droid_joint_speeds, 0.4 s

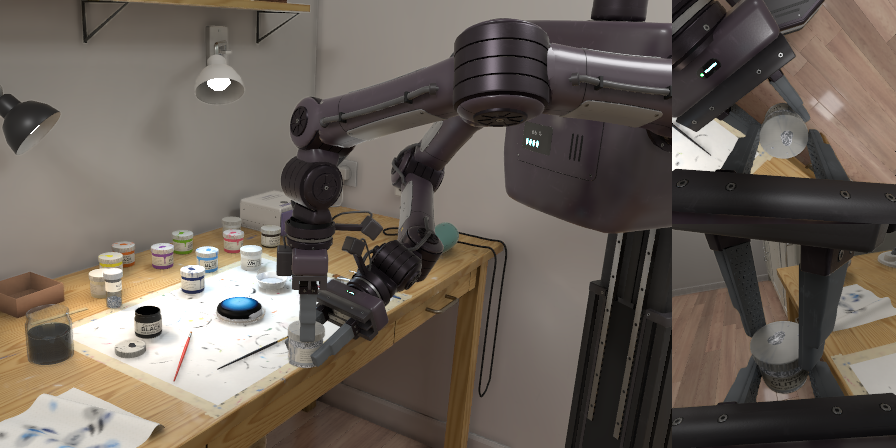R joints 0 49 -58 119 31 -28 -150, 461 -99 120, 86 31 -41, 34 -94 1, 46. L joints 98 -9 -112 72 -70 14 152, 462 -97 160, 0 1 -100, 36 93 1, 51. Torso joints 754. Camera 812 731 576, -41 -87 -28, -91 41 5

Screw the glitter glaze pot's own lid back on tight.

[0.00, -0.01, -0.01, 0.00, 0.02, 0.00, -0.02, 0.67, 0.01, 0.00, -0.02, 0.01, 0.03, 0.02, -0.16, 0.62, 0.000]
